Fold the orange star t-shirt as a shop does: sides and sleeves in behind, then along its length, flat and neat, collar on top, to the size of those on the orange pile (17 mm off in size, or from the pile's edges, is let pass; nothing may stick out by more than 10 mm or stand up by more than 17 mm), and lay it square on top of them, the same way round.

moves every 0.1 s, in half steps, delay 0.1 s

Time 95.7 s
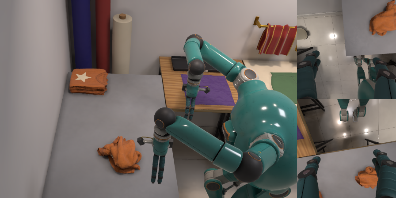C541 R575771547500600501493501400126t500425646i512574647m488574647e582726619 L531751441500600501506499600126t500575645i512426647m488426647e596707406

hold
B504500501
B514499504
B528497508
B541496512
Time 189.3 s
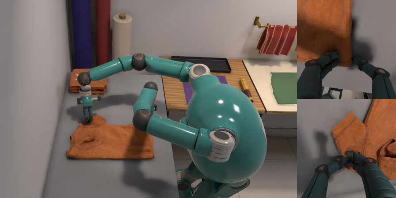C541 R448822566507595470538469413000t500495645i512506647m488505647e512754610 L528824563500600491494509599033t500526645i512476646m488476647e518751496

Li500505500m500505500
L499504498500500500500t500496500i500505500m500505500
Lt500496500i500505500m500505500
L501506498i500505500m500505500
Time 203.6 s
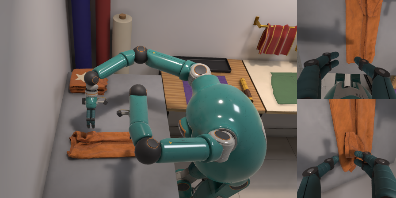C541 R457805544502593463505463407037t500472645i512527646m488526646e513745612 L510782510500600500495500600037t500528646i512473646m488473647e521728435

R502512494496500501500e501502502 L495500490500488500500
R503522490490500499500e504510507 L490500478500474500500
R505526491488500498500 L489500474500470500500
R502528492487500500500 L489500476500470500500
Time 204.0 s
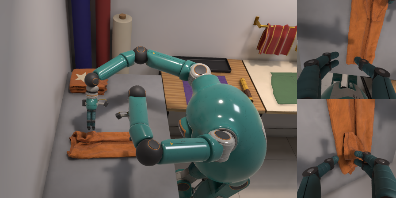C541 R457808542502591458505458409037t500472645i512527646m488526646e514746612 L508783507500600500482500598037t500528646i512473646m488473647e522727433

R503526490487500500500 L489500476500472500500
R505526491490500499500 L489500476500472500500
R502516488492500500500 L489500474500470500500
R500506485 L489500474500470500500
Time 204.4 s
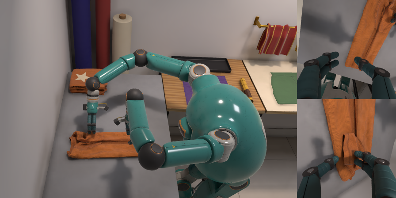C541 R458814540503587451505451413037t500472645i512527646m488526646e514751614 L506782501499600500461500592037t500528646i512473646m488473647e524727429

R500502485 L489500476500470500500
R502502486 L488500478500474500500
L494500486500484500500
Rt500502500i500499500m500498500
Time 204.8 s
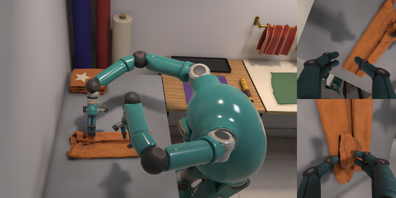C541 R458814537503586450505450414037t500472645i512527646m488526646e514752613 L503782496500600500443500582037t500528646i512473646m488473647e526727424

Rt500505499i500496499m500496499 L500500500
Rt500507499i500495499m500495499
Rt500505499
Rt500502500i500498500
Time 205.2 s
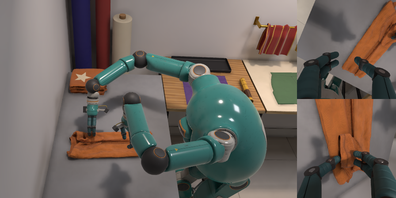C541 R458814537502587450505450414028t500477644i512523645m488522646e514752613 L503782496500600500442500582037t500528646i512473646m488473647e527727424

hold
Rt500499501i500500501
hold
Rt500509498i500493499m500493499 L496500493500492500500
R499502498t500520492i500484495m500484495 L491500483500478500500e509494490
R499504498t500529485i500476491m500476491 L489500476500472500500e512490487
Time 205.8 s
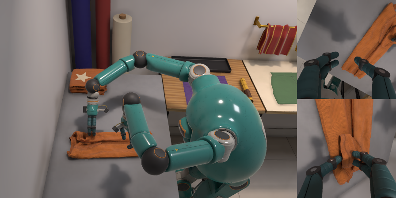C541 R458814537502587450505450414018t500483644i512519645m488518645e514752613 L503782495500600500439500579037t500528646i512473646m488473647e527727424

R501504498t500523488i500479492m500479492 L489500474500470500500
R502504501t500515493i500486495m500485495 L489500476500470500500
R500504500i500487495m500485494 L489500476500472500500
Rt500515492i500487494m500484493 L489500474500472500500
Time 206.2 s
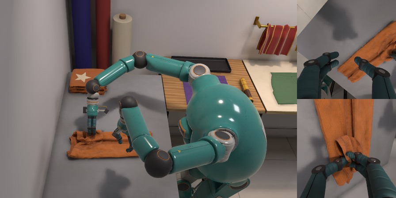C541 R458815537502587450505450414000t500497639i512506642m488507643e513753613 L500782489500600500422500563037t500528646i512473646m488473647e529726420

R501502498t500516491i500485493m500482492 L489500474500470500500
R501504498t500517491 L489500476500470500500
Rt500517490 L489500476500470500500
R500502500t500518490i500484493m500481491 L489502476500472500500
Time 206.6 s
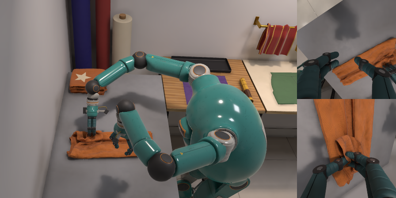C541 R458816537503587450505450414000t500497640i512505643m488507644e513753612 L498782484500600500410500544037t500528646i512473646m488473647e532726417

R501502498t500518489i500484492 L489500476500472500500
Rm500480490 L489500476500470500500
R500502500t500519488i500483491 L489500476500470500500
L489500476500472500500
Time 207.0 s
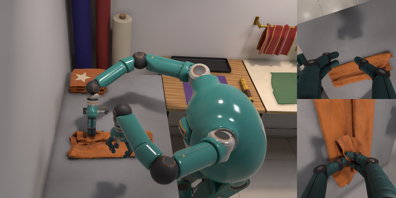C541 R458816536502587450505450414000t500497640i512505644m488507645e513753612 L495782478500600500403500523037t500528646i512473646m488473647e534726414

L489500474500472500500
L489500474500470500500
L489500476500470500500
L493500483500480500500
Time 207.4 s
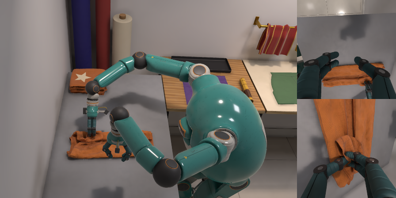C541 R458816537502587450505450414000t500497640i512505644m488507645e513754612 L493782473500600500400500501037t500528646i512473646m488473647e536727412

hold
hold
hold
hold
R501490498506500500500
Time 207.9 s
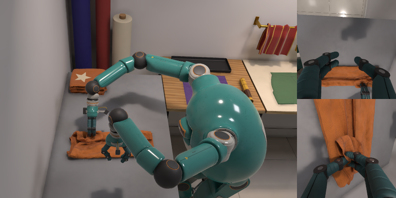C541 R458816537502587450505450414000t500497640i512505644m488507645e513754612 L492782471500600500400500495037t500528646i512473646m488473647e537727411

R500482494510500501500
R502480488514500502500
R502482486516500501500
R501482482518500501500
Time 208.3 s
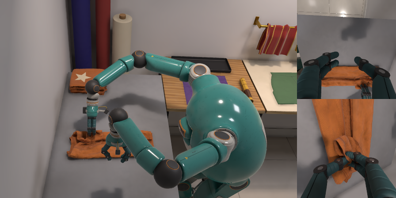C541 R458813535502590457505457410000t500498640i512505644m488507645e512750610 L492782471500600500400500495037t500528646i512473646m488473647e537727411

R500484479520500502500
R501484475520500502500e491468455
R504488472522500503500
R505490470522500503500
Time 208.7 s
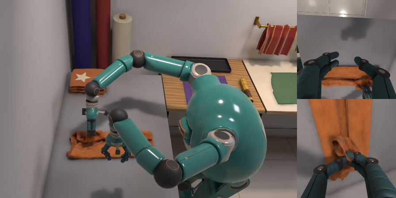C541 R458809531500596472506472404000t500498640i512505644m488507645e510744601 L492782471500600500400500495037t500528646i512473646m488473647e537727411

R503494470524500503500
R504496468524500503500
R504500468524500503500m500479489
R503504470524500503500
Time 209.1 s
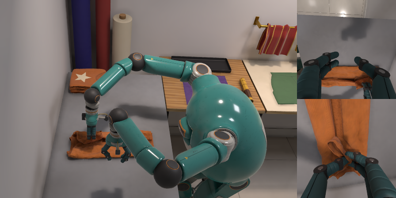C541 R459808524498599489506490401000t500498640i512505644m488507645e508740588 L492782471500600500400500495037t500528646i512473646m488473647e537727411

R502508471522500503500
R504510474520500502500
R503512478520500502500
R501514482520500504500
